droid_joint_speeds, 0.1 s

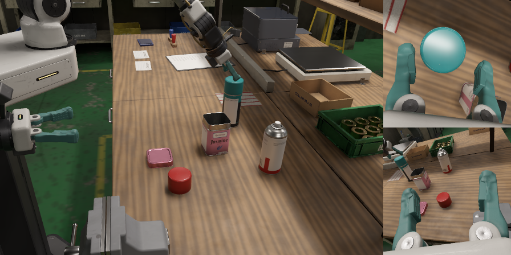R joints 93 106 59 144 1 1 55, 379 -30 300, 55 83 -7, 84 -55 -1, 72. L joints 80 54 34 98 82 -18 77, 384 607 204, 35 44 -83, 78 -63 0, 72. Torso joints 817. Camera 859 -357 624, -46 72 -52, 83 56 3

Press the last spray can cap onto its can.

[-0.01, 0.00, 0.01, 0.00, 0.00, -0.01, 0.00, 0.00, 0.14, -0.07, 0.27, 0.64, -1.42, -0.07, 1.14, 0.00, -0.001]
